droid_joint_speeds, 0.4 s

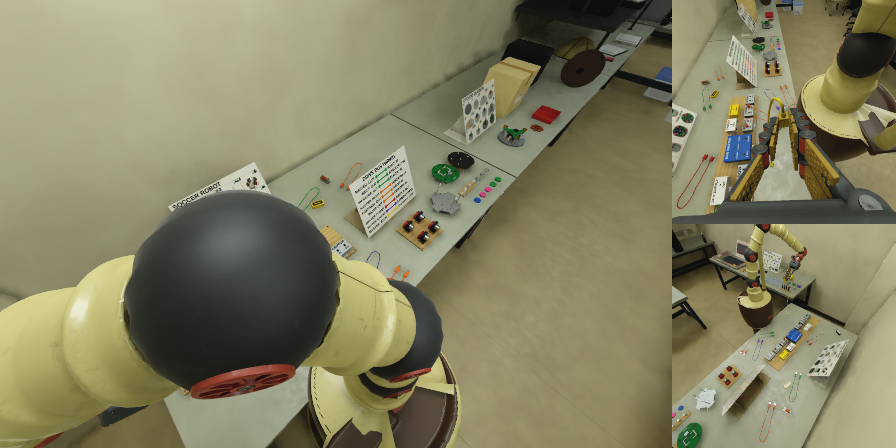R joints -59 7 17 105 -21 101 -21, 270 212 550, -7 -80 -59, -100 8 1, 15. Torso joints 360. Base. Camera 28 141 1083, 44 -42 -79, -69 -72 0

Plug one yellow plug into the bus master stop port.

[-0.01, 0.03, 0.00, -0.03, 0.01, 0.01, 0.01, 1.00, 0.000, 0.001, -0.008, 0.002]
